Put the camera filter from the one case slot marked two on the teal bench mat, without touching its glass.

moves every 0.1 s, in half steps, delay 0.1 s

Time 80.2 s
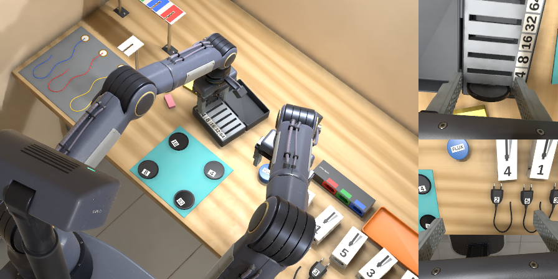C559 R562853437500600500580500439110e544765366 L527896515500600500421500439063e476808462

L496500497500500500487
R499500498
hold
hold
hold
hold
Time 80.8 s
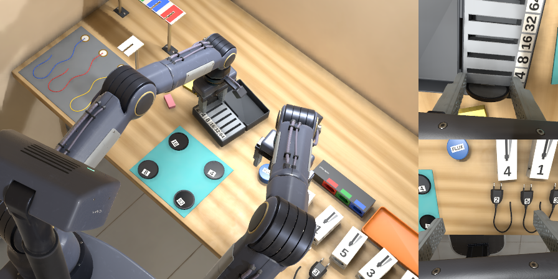C559 R562853437500600500580500439110e545765366 L527896514500600500421500439054e476808462

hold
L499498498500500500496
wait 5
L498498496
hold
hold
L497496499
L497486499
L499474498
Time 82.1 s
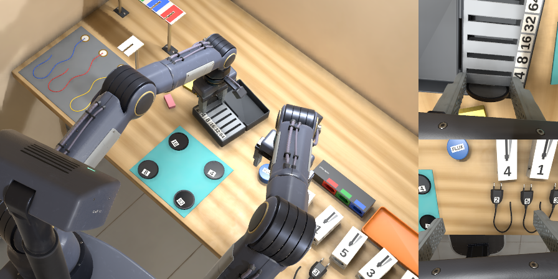C559 R562853437500600500580500439110e544765366 L527896514500600500421500439053e476808462

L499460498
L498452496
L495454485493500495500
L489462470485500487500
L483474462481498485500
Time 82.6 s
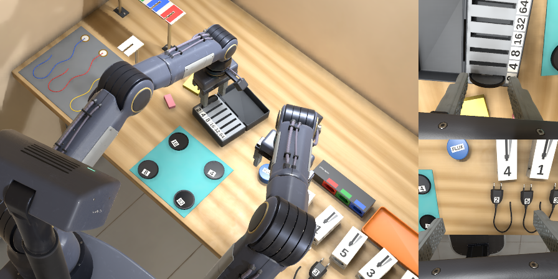C559 R562853437500600500580500439110e544765366 L527886513502600498421500439050e474802461

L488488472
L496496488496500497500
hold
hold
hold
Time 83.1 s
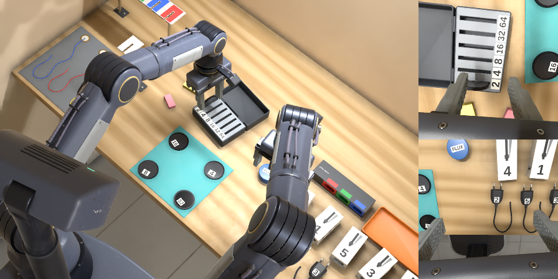C559 R562853437500600500580500439110e544765366 L525883508509599490421501438050e469796461

L501500506504500503516
L504504516508500507500
L506512521512502510500
L507518523512502510500
L505524520510500506500
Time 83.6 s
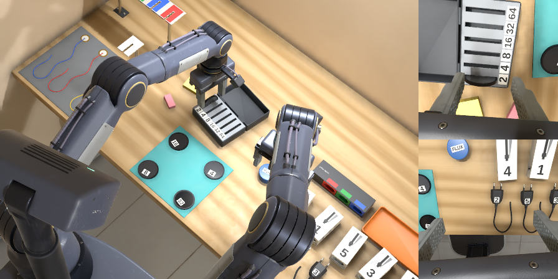C559 R562853437500600500580500439110e544765366 L526885512503600496421500439065e472799461

L502528513507500505500
L500532504
L500532500
L497528499
L497522499
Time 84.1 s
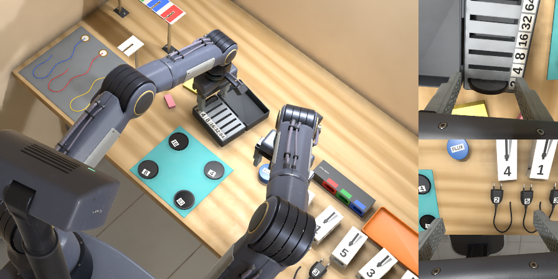C559 R562853437500600500580500439110e544765366 L527894514500600500421500439066e476806461

L499516498
L499508498
hold
hold
L499502498500500500484
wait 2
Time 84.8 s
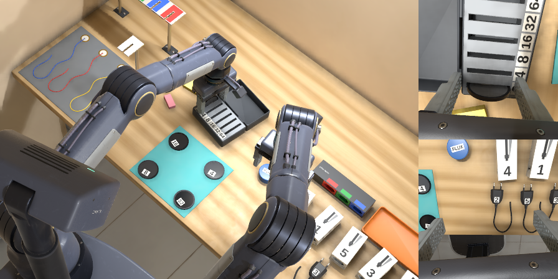C559 R562853437500600500580500439110e545765366 L527896515500600500421500439065e476808462

hold
L496502497
hold
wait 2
L496492497
L496482497
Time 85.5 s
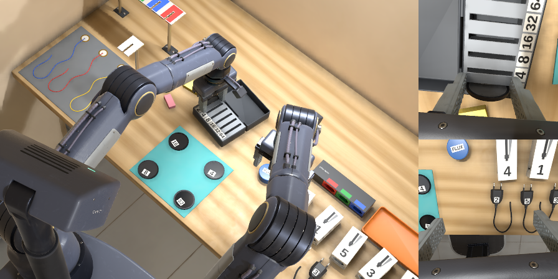C559 R562853437500600500580500439110e545765366 L528896515501600500421501439053e476808462

L499472498
L499472498
L499482498
hold
hold
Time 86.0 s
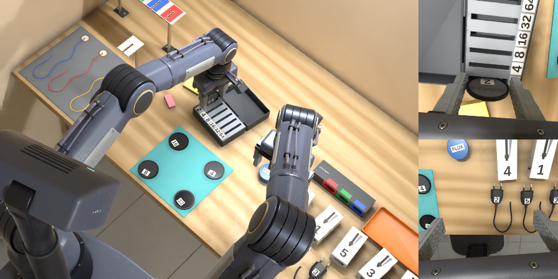C559 R562853437500600500580500439110e544765366 L527891515500600500421500439053e476806461

L497484499
L498470496499500498500
L495464485493500495500
L489466470486498489500
L481472453479498481500
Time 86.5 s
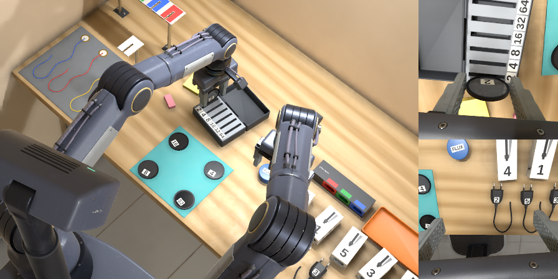C559 R562853437500600500580500439110e544765366 L527887513502600498421500439053e474802461

L476478434473498478500
L475486423471498477500
L473492419471496477500
L474500421471496477500
L474504421471498477500
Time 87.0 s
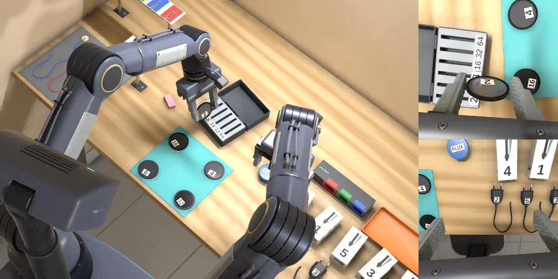C559 R562853437500600500580500439110e545765366 L521882494524593473423501436053e455787463

L473508424472498476500
L474512426472498476500
L474520426471498477500
L475526428471498477500
L478532437471496477500
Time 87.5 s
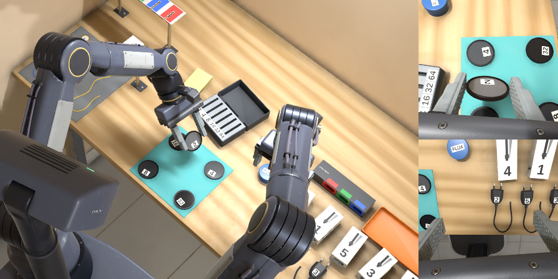C559 R562853437500600500580500439110e545765366 L514886474543576451424501434053e440789470

L482534451472496476500
L488534468476498479500
L493532481479498481500
L496518493488498490500
L498506496496500497500
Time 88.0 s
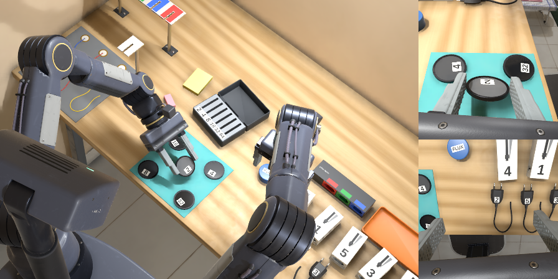C559 R562853437500600500580500439110e545765366 L511894465557555438426501432053e433802477

hold
hold
L500508500
L500518500
L498520501
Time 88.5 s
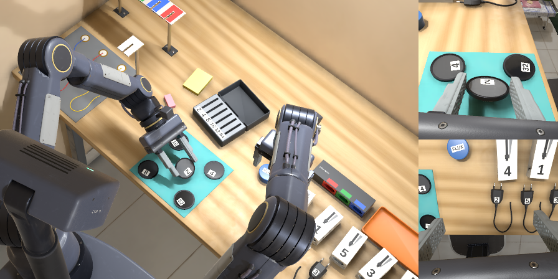C559 R562853437500600500580500439110e545765366 L511897465557553437426500433053e433805479

L495518503
L495514503
L496514502
L497510499
L499506498
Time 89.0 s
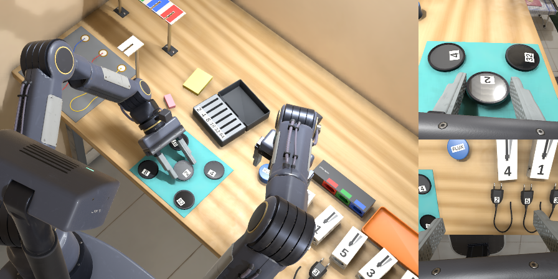C559 R562853437500600500580500439110e545765366 L510901466557553437426500433053e433808480

hold
hold
hold
L499500498500500500513
hold
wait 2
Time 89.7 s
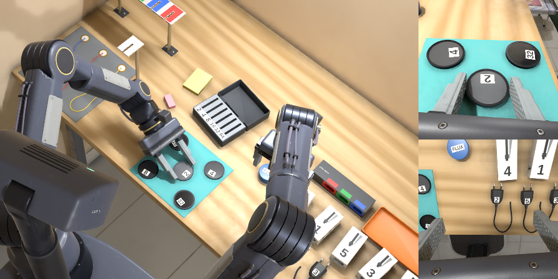C559 R562853437500600500580500439110e545765366 L510902466557553437426500433053e433809480

hold
hold
L499494498
L499484498
L496468502500500500509
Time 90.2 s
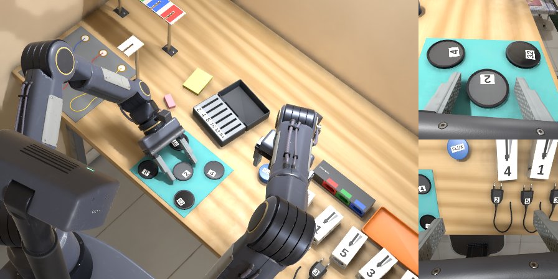C559 R562853437500600500580500439110e545765366 L509901466557553437426500432066e433809480

L491452509
L484438517500500500524
L476428523
L474434524
L478446522e476474487
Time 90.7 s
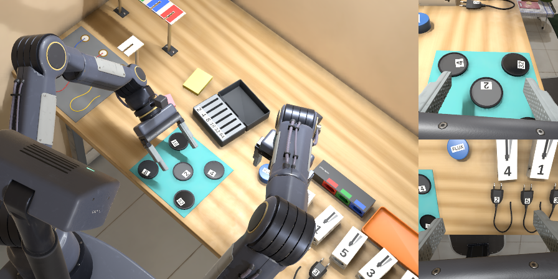C559 R562853437500600500580500439110e545765366 L505886470557553438426500432090e428796475

L487468513
L494486505
hold
hold
hold
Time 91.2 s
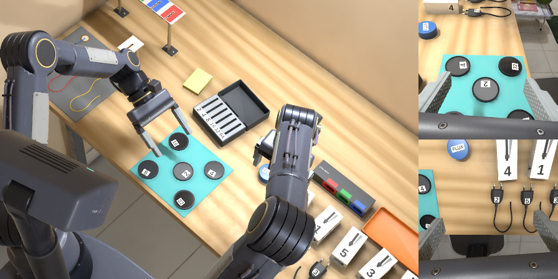C559 R562853437500600500580500439110e545765366 L503880473557553437426500432090e425795474

hold
hold
hold
hold
hold
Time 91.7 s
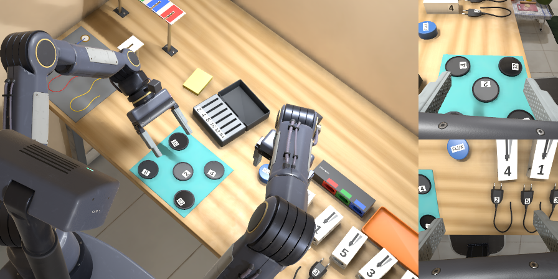C559 R562853437500600500580500439110e545765366 L503880473557553437426500432090e425795474

hold
hold
hold
hold
hold
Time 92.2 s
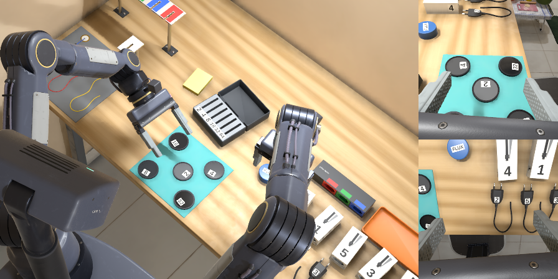C559 R562853437500600500580500439110e545765366 L503880473557553437426500432090e425795474

done
